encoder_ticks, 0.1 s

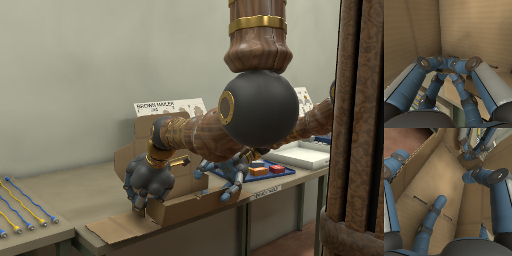R joints 9 1 3 65 66 -87 -27, 498 -64 50, 6 92 -39, 100 -5 3, 174, tips 0 -99 179, 50 0 179, 1 94 179, -18 0 177. L joints -32 -19 13 100 -4 -47 64, 535 153 48, 57 -9 -82, -63 -68 -37, 1, tips 0 10 179, 10 0 178, -2 -11 178, -12 -2 178. Torso joints 639. Base. Camera -329 709 442, 74 -65 -17, -66 -75 0
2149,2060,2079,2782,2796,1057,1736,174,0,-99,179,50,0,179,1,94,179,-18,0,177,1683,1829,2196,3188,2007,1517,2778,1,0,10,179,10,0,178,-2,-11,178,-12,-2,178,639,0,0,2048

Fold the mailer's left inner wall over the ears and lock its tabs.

2150,2068,2080,2756,2806,1054,1714,162,0,-84,181,50,0,178,-3,97,179,-29,0,180,1682,1835,2201,3178,2014,1507,2771,0,0,-14,162,-22,0,153,0,24,152,20,0,154,638,0,0,2048
